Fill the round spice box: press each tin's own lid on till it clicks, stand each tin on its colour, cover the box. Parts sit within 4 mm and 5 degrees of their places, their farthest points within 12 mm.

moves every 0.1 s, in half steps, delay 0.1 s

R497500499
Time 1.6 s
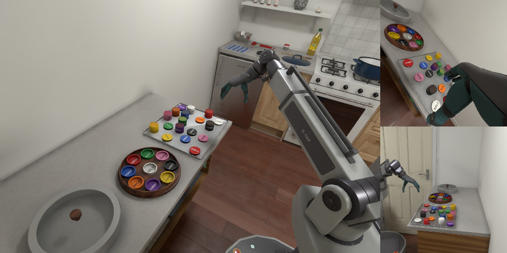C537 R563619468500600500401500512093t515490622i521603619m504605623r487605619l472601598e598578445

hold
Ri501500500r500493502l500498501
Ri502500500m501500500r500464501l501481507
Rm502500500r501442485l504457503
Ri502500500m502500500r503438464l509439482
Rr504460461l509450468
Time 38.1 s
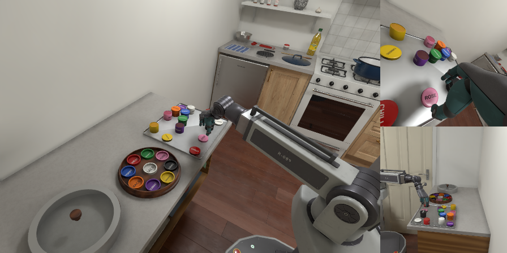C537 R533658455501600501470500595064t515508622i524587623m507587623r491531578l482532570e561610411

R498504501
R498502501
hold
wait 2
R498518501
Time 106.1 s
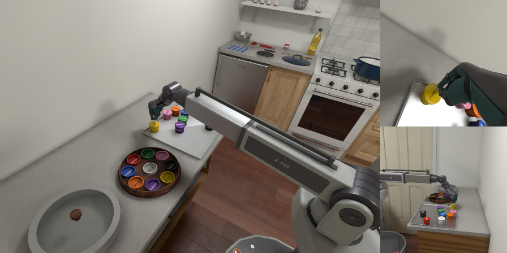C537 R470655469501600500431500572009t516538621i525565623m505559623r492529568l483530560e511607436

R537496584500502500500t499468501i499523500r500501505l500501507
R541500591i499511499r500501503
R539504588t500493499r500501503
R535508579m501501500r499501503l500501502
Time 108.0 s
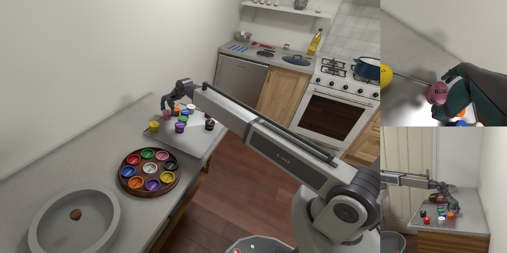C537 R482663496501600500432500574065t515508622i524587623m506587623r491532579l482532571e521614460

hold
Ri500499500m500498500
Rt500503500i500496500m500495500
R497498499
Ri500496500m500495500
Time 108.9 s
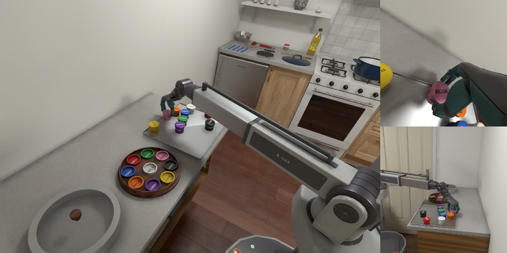C537 R482663496501600501432500574051t515512622i524579623m506578623r491532579l482532571e520614460

Rt500500499i500496500m500499500
Ri500496500
Rt500502500i500499500m500497499
Rt500512499i500496500m500492498r500499497l501500499
Rt501522496i499492499m500488497r500499496l501499496
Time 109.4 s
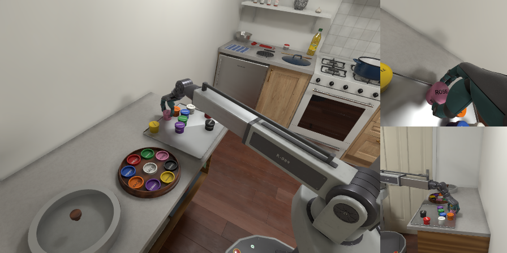C537 R482663496501600501432500574050t515512622i524577623m506577623r491532578l482532570e520614460

Rt502528493i499488498m500486496l502499496
Rt502526494r500499496l502499496
Ri499487498m499484496r500499496l502500496
R499496498r500499496l501499496
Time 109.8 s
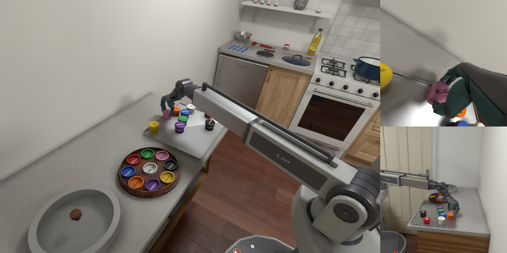C537 R482663496501600501432500574047t515514622i524577623m506576623r492530574l483531565e520614460

R500480496r500499496l501499496
R500462487t502526494r500499496l501499496
R500450462500498500500
R500448434r500499496l500500498
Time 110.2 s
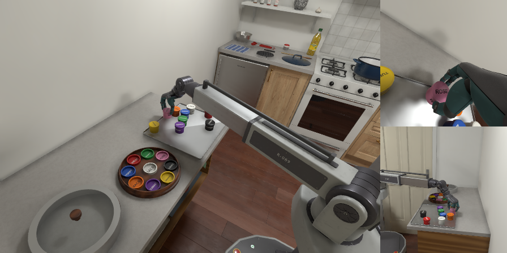C537 R482657493501600501432500573047t515514622i524576623m506576623r492529570l484530560e521608456

R501456409500498500500
R501470394500496500500r500499496l500501499
R502482386
R500490383498496501500r500500496l500501499
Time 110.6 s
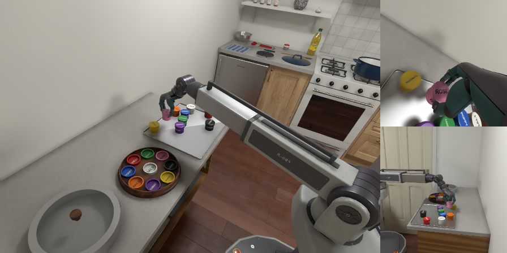C537 R483650472500600501430499572047t516514622i524576623m506576623r492528567l483530558e523603437

R500496383498496501500
R501498385499496498500
R501500385499496498500
R501502385
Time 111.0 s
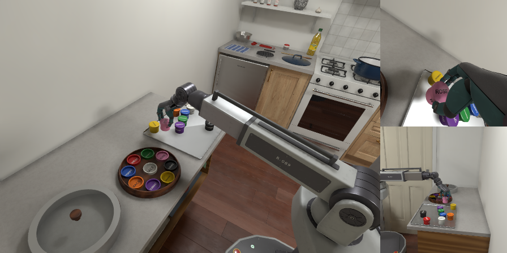C537 R483649448500600501429499570047t516514622i524576623m506576623r492528565l483531557e526602416

R501502385498496501500
R502504386
R501508394497496499500
R500514407499496498500
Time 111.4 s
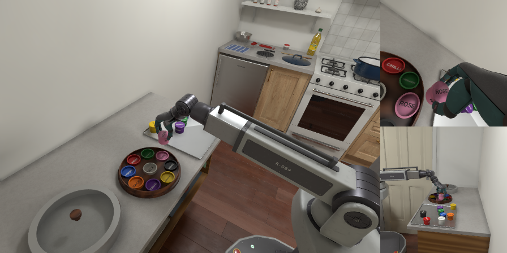C537 R484650424500600501427499568047t516514622i524576623m506576623r492528565l483531557e529604395

R500518438
R500520467t501526494i498487499r500501498l501500500
R498514490
R497508499
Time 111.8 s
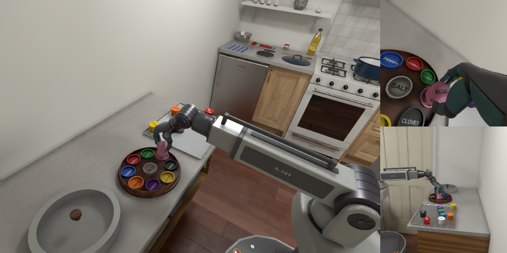C537 R484654415500600501426500568047t516514622i524576623m506576623r492529564l483531556e529606388

R498504501
hold
hold
hold
R498508501
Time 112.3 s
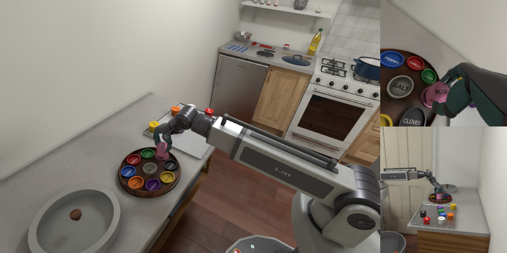C537 R484654415500600501426500568047t515514622i524576623m506576623r492529564l483531556e529607388

R496516502
R496522502
R498524501t500526493m501486496
R500524500
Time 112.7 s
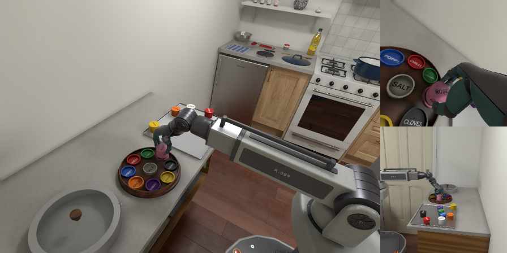C537 R484659415500600501426500568047t515514622i524576623m506576623r492529564l483531556e529610388

R500520500
R498512501
hold
hold
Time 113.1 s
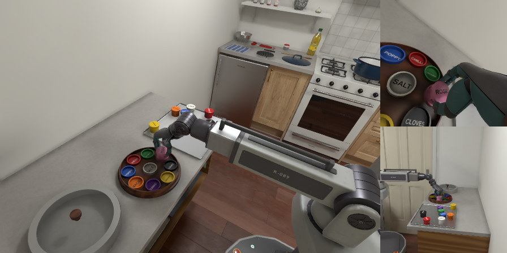C537 R484661415500600501426500568047t514515622i524576623m507576623r492529564l483531556e529612388

Rt501520496i499490499m500488497
Rt500507499i499497500m500496499r500500499
Rt500499500i500501500m500501500r500500501
Rr499500500
Rt500499500i500501500m500501500r500500499
Ri500501500r500500499
R500502500t500497500i500503500m500503500
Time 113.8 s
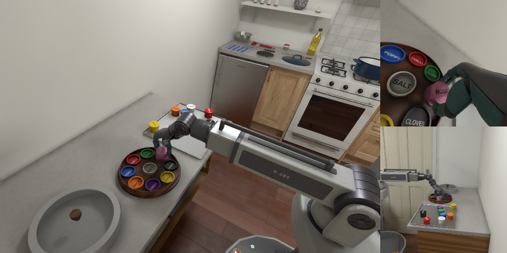C537 R484661415500600501426500568051t514512622i524578623m507579623r492529565l483531556e529612388

Rt500494499i500508499m500508499r500500503l500499503
Rt501492499i500509499m500509499r499501507l499500505
Rt501496500r499501506l499501510
R498498501t501500500i499502500m499502500l500501509
